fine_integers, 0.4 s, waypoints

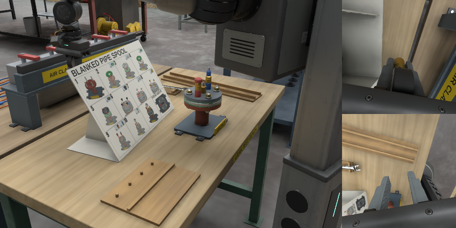R 426 -330 318, 0 0 -100, -75 -66 0, 32. L 599 344 189, 0 0 -100, 94 33 0, 20. Base. Camera -416 785 541, 69 -59 -42, -65 -76 0
42636,-32952,31784,-28608,12968,18,3240,59891,34358,18937,18118,25650,41,2034,0,0,0

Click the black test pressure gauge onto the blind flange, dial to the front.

42618,-32952,31802,-28607,12967,9,3240,56585,30632,28044,18122,25675,9,0,5,0,0
